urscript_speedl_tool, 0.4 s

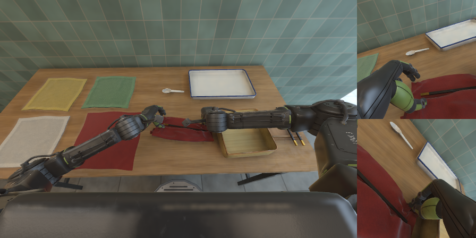R 134 558 334, 13 99 2, -2 -2 100, 0, tips 14 47 123, 24 49 125, 4 46 125, -11 43 56, -22 41 51. L -76 531 336, 41 90 15, 6 13 -99, 49, tips 15 -15 125, 24 -79 125, 6 -79 125, -10 -40 66, -22 -39 59. Base. Head 0 57. Camera 585, 0 84 54, 100 0 0

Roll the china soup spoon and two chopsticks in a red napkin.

speedl(in_tool([-0.002, 0.005, -0.021, 0.00, 0.00, 0.00]), a=5) # right
rq_move(255) # right
set_thumb([-0.004, -0.034, 0.014]) # right
set_index([0.004, 0.019, 0.006]) # right
set_middle([0.003, 0.025, 0.009]) # right
set_ring([0.003, -0.006, 0.013]) # right
set_little([0.002, -0.004, 0.011]) # right
speedl(in_tool([-0.032, -0.035, -0.007, -0.26, -0.35, 0.26]), a=5) # left
rq_move(123) # left
set_thumb([0.000, 0.000, 0.000]) # left
set_index([0.000, 0.000, 0.000]) # left
set_middle([0.000, 0.000, 0.000]) # left
set_ring([0.000, 0.000, 0.000]) # left
set_little([0.000, 0.000, 0.000]) # left
set_base([0.000, 0.000, 0.000])
set_head([0.00, 0.00])
